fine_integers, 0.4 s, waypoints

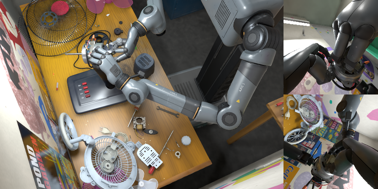R 576 10 408, 94 -20 -28, 21 98 -1, 29, tips 15 24 123, 26 70 125, 6 70 126, -14 43 57. L 643 30 438, 59 -71 -38, -13 39 -91, 1, tips 17 -33 107, 25 -58 109, 6 -44 75, -13 -40 67. Base. Camera 676 587 1384, -16 -35 -93, -94 33 4
57609,953,40777,1867,18449,-1575,2932,1546,2407,12315,2561,7004,12524,560,6974,12575,-1358,4305,5652,64313,3048,43809,-6221,22053,-13914,103,1719,-3330,10735,2492,-5774,10881,560,-4393,7528,-1308,-4011,6715,0,0,0

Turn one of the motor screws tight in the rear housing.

57455,781,40833,1899,18464,-1585,1444,2632,8013,8916,2277,3658,11171,560,3591,10778,-1349,4314,5654,64451,2689,43828,-6444,21407,-13932,0,1751,-3707,10742,2468,-5576,10951,560,-4395,7540,-1311,-4010,6680,0,0,0
